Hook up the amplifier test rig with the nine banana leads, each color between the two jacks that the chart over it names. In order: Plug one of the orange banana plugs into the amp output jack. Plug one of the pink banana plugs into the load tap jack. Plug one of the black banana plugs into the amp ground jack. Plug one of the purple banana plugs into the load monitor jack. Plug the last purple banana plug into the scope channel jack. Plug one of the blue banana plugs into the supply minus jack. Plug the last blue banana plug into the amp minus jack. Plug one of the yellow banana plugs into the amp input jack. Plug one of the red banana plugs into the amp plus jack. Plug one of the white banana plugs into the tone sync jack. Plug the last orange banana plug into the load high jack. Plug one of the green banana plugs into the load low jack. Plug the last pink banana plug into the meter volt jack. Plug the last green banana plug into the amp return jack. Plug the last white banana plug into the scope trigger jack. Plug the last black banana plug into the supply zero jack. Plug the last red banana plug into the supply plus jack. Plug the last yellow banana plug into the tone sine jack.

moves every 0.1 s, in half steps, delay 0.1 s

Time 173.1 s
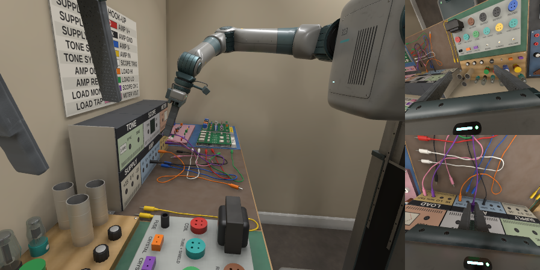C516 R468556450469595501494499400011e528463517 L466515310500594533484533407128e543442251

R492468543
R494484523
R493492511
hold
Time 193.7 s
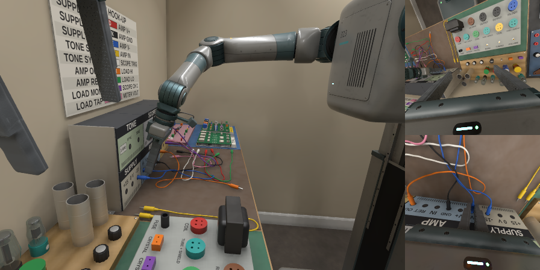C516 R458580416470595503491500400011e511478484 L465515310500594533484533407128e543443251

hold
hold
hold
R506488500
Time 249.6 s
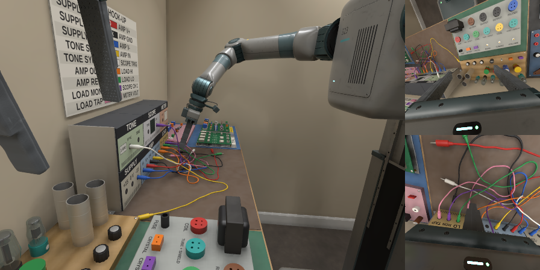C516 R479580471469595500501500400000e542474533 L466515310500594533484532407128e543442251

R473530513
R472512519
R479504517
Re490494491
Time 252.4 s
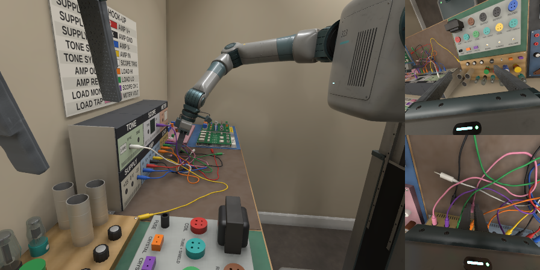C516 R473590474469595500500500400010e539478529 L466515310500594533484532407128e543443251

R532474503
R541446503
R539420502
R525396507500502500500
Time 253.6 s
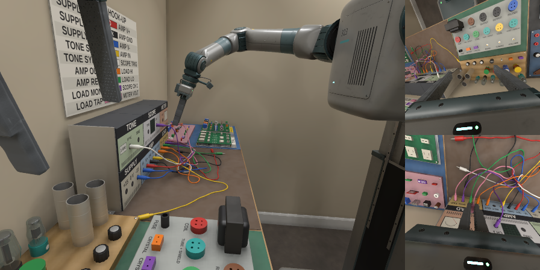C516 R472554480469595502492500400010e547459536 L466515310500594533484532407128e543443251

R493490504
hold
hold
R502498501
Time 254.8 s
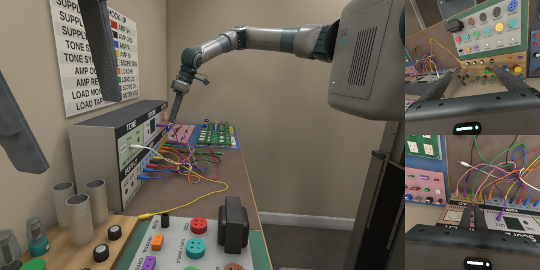C516 R468551481469595502491500400010e546457535 L466515310500594533484532407128e543443251

R472496503
R468496502
R466496503
R466496503
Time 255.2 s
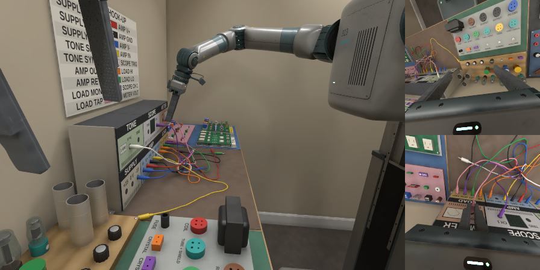C516 R464551481470595502491500400010e544458534 L466515310500594533484532407128e543443251

hold
R479496502
R491496502
R504496501
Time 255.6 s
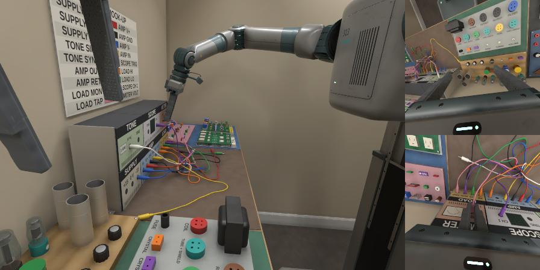C516 R463551481472596502491500400010e543458532 L466515310500594533483532407128e542443252

R506496502
L502498501
R504496499
hold
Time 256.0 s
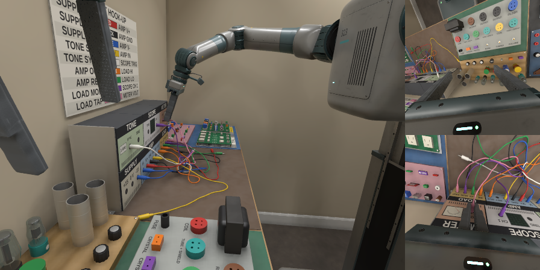C516 R463551481469595503491500400010e544458533 L465515310500594533484532407128e542443251

hold
hold
R502496499500500500510
hold
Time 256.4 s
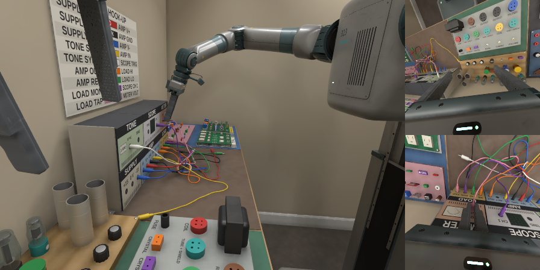C516 R463551481469595503491500400010e544458534 L465515310500594533484532407128e543443251

hold
hold
R508488502500502500500
R516468500500504500500
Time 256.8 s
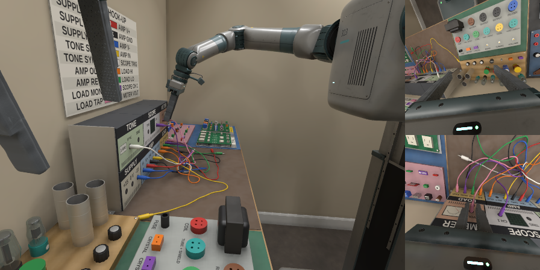C516 R463551481469595503491500400020e544458533 L466515310500594533484532407128e543443251

R529454500499518502500
R544454500500538500500e506470500
R554468500500560500500e496472491
R558482499500574500500
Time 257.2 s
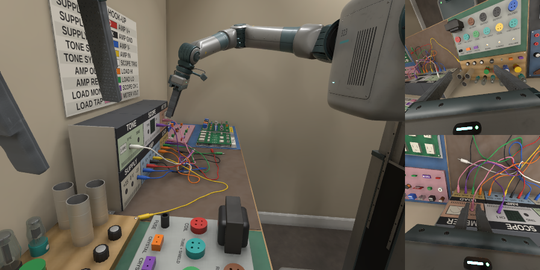C516 R467546481469595505483500401020e546455535 L466515310500594533484532407128e543443251

R558496499500582500500
R556504501500584500500
R555512503500586500500
R555520505500584500500
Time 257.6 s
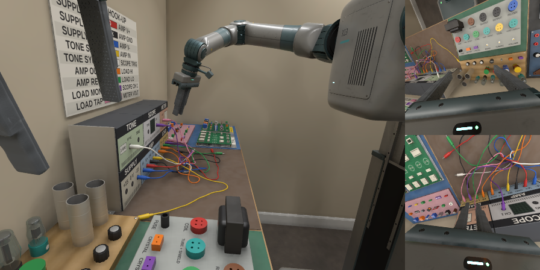C516 R476544481474595518443500418020e544452532 L466515310500594533484533407128e543443251

R554528507498584499500e470514473
R556534509498584499500e473516476
R555536511498586499500e478518482
R557538512500586500500
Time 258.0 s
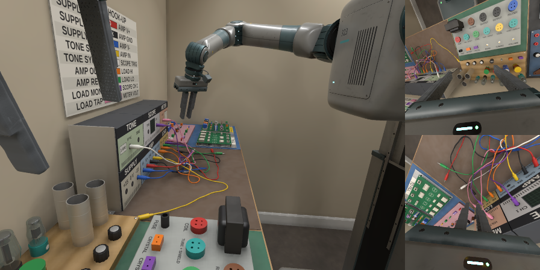C516 R484548481485595527412499452020e540454529 L466515310500594533484532407128e543443251

R557538512501586498500
R558538510501584498500
R558538510500584500500
R558540510500584500500e499530504
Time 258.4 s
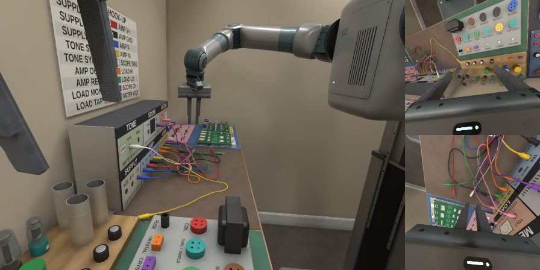C516 R493554483500595531400500499020e538458528 L466515310500594533484532407128e543443251

R558540508500584500500e502530507
R556538507498586499500e509528513
R557538505500586500500e514530518
R557538505500586500500e520532524
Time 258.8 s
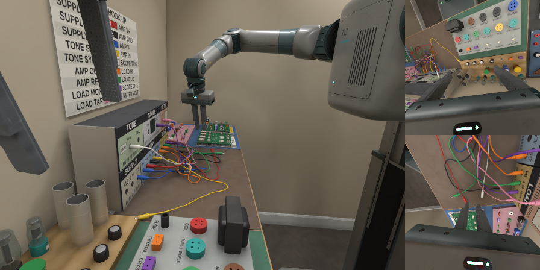C516 R502561484514595528410500544020e538463529 L466515310500594533484532407128e543443251

R557538505500584500500e521532522
R555538503500584500500e527528528
R551536504499580502500
R545532502500572500500
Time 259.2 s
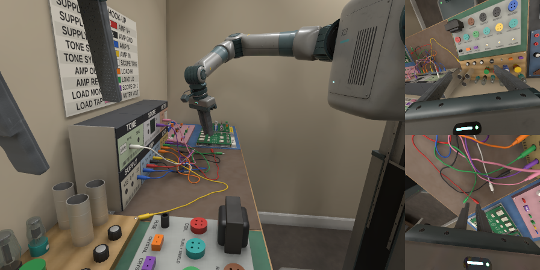C516 R511567485525595518441500581020e542468533 L466515310500594533484532407128e543443251

R537526502500556500500
R525518501500540500500
R516510500500524500500
hold
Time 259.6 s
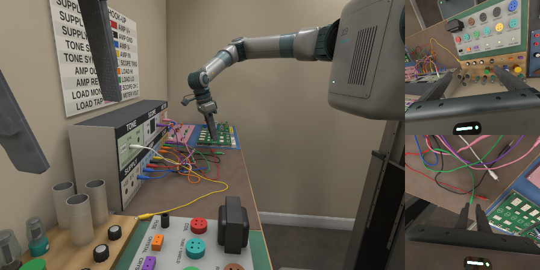C516 R517572485530595509473500596020e547471537 L466515310500594533484532407128e543443251

R504502499500506500500
R502500501
hold
hold
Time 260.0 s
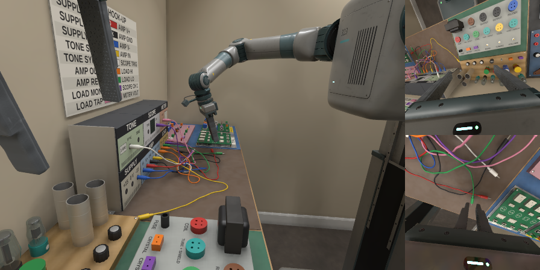C516 R518573485530595507479500598020e548472538 L466515310500594533484532407128e543443251

R508518502
R514538502
R520562503
R520572503
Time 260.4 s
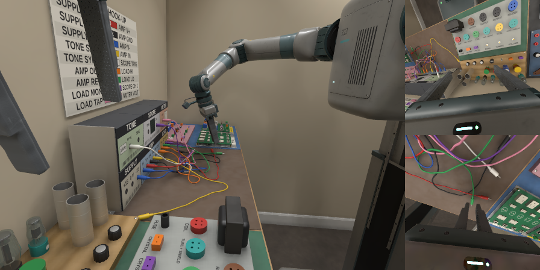C516 R519576485530595507479500598020e548473538 L466515310500594533484532407128e543443251

R515566504
R512554503e492526492
R508538502
R508526500
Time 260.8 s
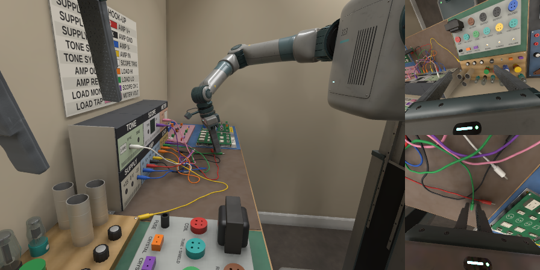C516 R521587485531595507479500598020e547479537 L466515310500594533484532407128e543443251

R506516500
hold
hold
hold
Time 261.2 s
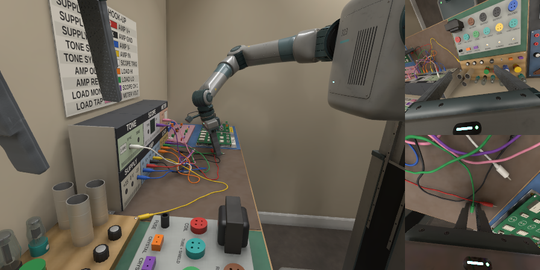C516 R522590485530595507479500598020e547480537 L466515310500594533484532407128e543443251

R502500501
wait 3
R502500501499500502480
hold
hold
R501500502500500500500
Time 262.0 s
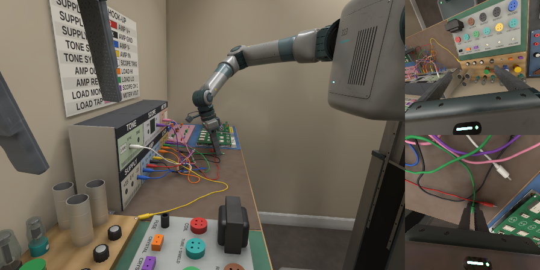C516 R522590485530595507479500598011e547480537 L466515310500594533484532407128e543443251

R501496502
R494476498500496500500
R485454494500490500500
R474438482500468500500
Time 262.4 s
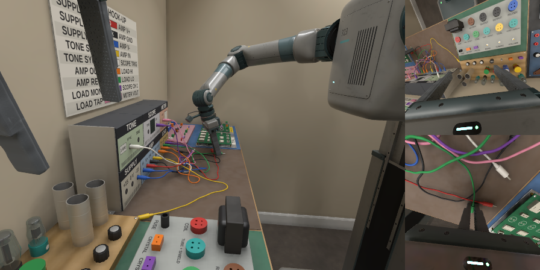C516 R522589485530595507478500598011e547480537 L466515310500594533484532407128e543443251

R468436473501446498500
R466442464501426496500e440466446
R465448461503418497500e437462441
R463452461503416497500
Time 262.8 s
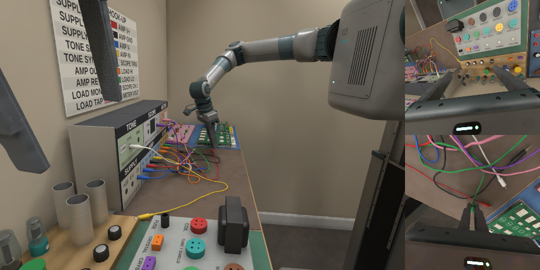C516 R517580482528595514455500590011e542475533 L466515310500594533484532407128e543443251

R463454461502416499500
R463454461502416499500
R464454459502414499500
R462454458502414499500
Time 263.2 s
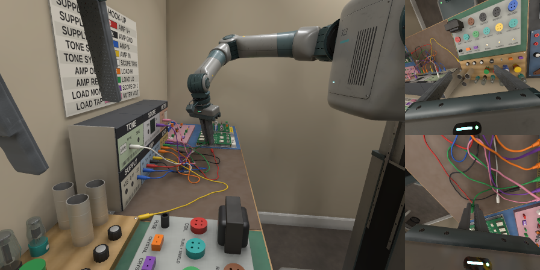C516 R510572475519594527419500559011e533470524 L466515310500594533484532407128e543443251

R460456458502414501500e467462454
R460456456502416501500e471460455
R460456456502416501500e475458456
R461454454502416501500
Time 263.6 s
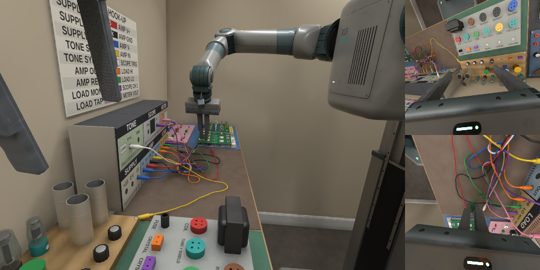C516 R503565469505594534401500515011e528464517 L466515310500594533484532407128e543442251

R461454454504416501500
R461454454504414501500
R461456454504414501500
R461456454501414502500
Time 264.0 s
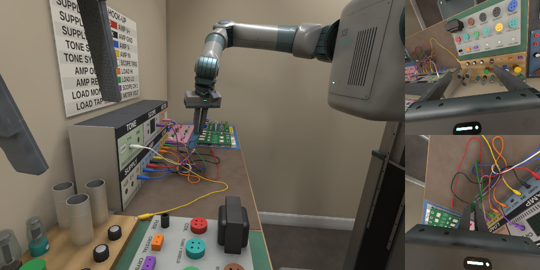C516 R497558461488593534405500468011e525457512 L466515310500594533484533407128e543443251

R460456456501416502500e506464500
R463460461501416502500e511464505
R465466468501416502500
R463484475501416502500
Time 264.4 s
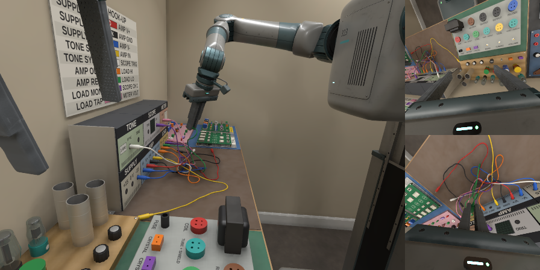C516 R490551454473593526431500427011e526451511 L466515310500594533484533407128e543443251

R457504482499420502500
R451540489499434502500
R446572493499450502500e494548507
R445594497499464502500
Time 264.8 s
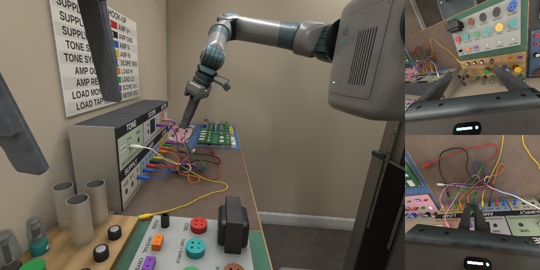C516 R483551450464592512469500405011e529451515 L466515310500594533484533407128e543443251

R444600501501474502500
R451594505499480502500
R459584512499484502500
R469570516499490502500e496564501
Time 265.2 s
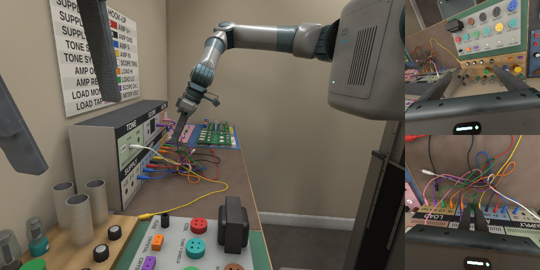C516 R473567450462592505487500401011e526460514 L465515310500594533484532407128e543443251

R475558516e499564504
R482546512e500554506
R488534507
R493522504
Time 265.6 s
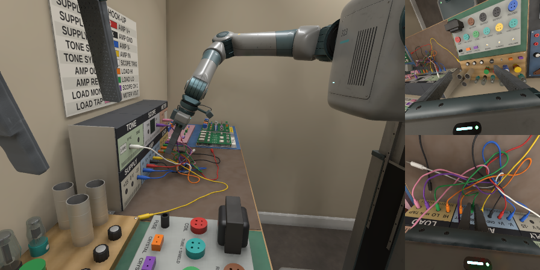C516 R469577452461592503491500400011e526470515 L466515310500594533484532407128e543443251

hold
hold
R500500500
hold
